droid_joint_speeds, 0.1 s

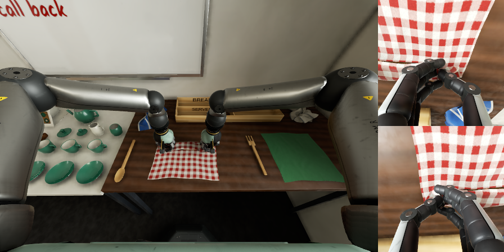R joints 103 25 -114 105 -68 0 79, 523 -102 57, 11 1 -99, -1 100 0, 0, tips 0 -5 142, 23 -3 143, 0 11 148, -23 -2 143. L joints 103 27 -115 106 -67 0 78, 524 119 56, 12 0 -99, 0 100 0, 0, tips 0 3 142, 23 -2 143, 0 -13 147, -23 -2 143. Torso joints 687. Base. Head 0 46. Camera 136 0 614, 69 0 -72, 0 -100 0

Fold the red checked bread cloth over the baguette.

[-0.03, 0.00, -0.01, -0.12, -0.02, 0.16, -0.11, 1.00, 0.000, 0.000, 0.000, 0.000, 0.000, 0.000, 0.000, 0.000, 0.000, 0.000, 0.000, 0.000, -0.05, -0.01, 0.00, -0.17, -0.03, 0.22, -0.14, 1.00, 0.000, 0.000, 0.000, 0.000, 0.000, 0.000, 0.000, 0.000, 0.000, 0.000, 0.000, 0.000, 0.000, 0.000, 0.000, 0.00, 0.00, 0.00]
